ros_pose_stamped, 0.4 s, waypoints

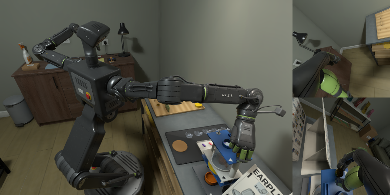R 120 -771 276, 0 3 -100, -93 -37 -1, 22, tips 13 28 124, 24 65 125, 7 65 125, -10 43 56, -22 42 51. L 312 482 386, 0 0 -100, -100 0 0, 96, tips 15 12 123, 21 -106 124, 4 -106 125, -13 -107 122, -28 -104 102. Base. Camera -415 -793 815, 61 57 -55, 67 -74 -3
right_pose: {position: {x: 0.1199, y: -0.7707, z: 0.2758}, orientation: {x: -0.829, y: 0.560, z: 0.007, w: 0.012}}
right_gripper: {position: 0.0221}
right_thumb: {thumb_x: 0.0131, thumb_y: 0.0278, thumb_z: 0.1243}
right_index: {index_x: 0.0241, index_y: 0.0652, index_z: 0.1250}
right_middle: {middle_x: 0.0065, middle_y: 0.0646, middle_z: 0.1253}
right_ring: {ring_x: -0.0101, ring_y: 0.0430, ring_z: 0.0559}
right_little: {little_x: -0.0219, little_y: 0.0423, little_z: 0.0506}
left_pose: {position: {x: 0.3122, y: 0.4819, z: 0.3856}, orientation: {x: -0.707, y: 0.707, z: 0.000, w: 0.000}}
left_gripper: {position: 0.0960}
left_thumb: {thumb_x: 0.0150, thumb_y: 0.0120, thumb_z: 0.1231}
left_index: {index_x: 0.0211, index_y: -0.1057, index_z: 0.1242}
left_middle: {middle_x: 0.0040, middle_y: -0.1062, middle_z: 0.1253}
left_ring: {ring_x: -0.0125, ring_y: -0.1069, ring_z: 0.1215}
left_little: {little_x: -0.0281, little_y: -0.1044, little_z: 0.1022}
base: {forward: 0.0000, left: 0.0000, turn_left: 0.000}

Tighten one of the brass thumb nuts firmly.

right_pose: {position: {x: 0.1184, y: -0.7704, z: 0.2769}, orientation: {x: -0.973, y: 0.230, z: 0.001, w: 0.015}}
right_gripper: {position: 0.0323}
right_thumb: {thumb_x: 0.0144, thumb_y: 0.0234, thumb_z: 0.1243}
right_index: {index_x: 0.0242, index_y: 0.0697, index_z: 0.1250}
right_middle: {middle_x: 0.0065, middle_y: 0.0712, middle_z: 0.1253}
right_ring: {ring_x: -0.0101, ring_y: 0.0410, ring_z: 0.0630}
right_little: {little_x: -0.0209, little_y: 0.0396, little_z: 0.0564}
left_pose: {position: {x: 0.3117, y: 0.4822, z: 0.3856}, orientation: {x: -0.707, y: 0.707, z: 0.000, w: 0.000}}
